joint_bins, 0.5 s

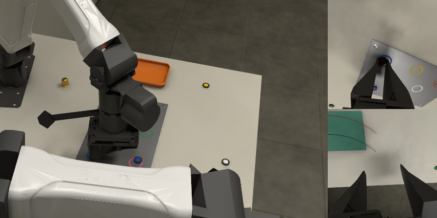R joints -1 28 69 86 87 0, 399 -295 128, -4 6 -100, 2 100 6, 75. L joints 42 21 104 53 90 42, 277 61 14, 1 -2 -100, 0 100 -2, 17. Camera 359 -603 804, 6 71 -70, 100 -1 8

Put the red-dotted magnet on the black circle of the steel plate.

128 128 128 128 128 128 255 107 132 98 148 129 112 47
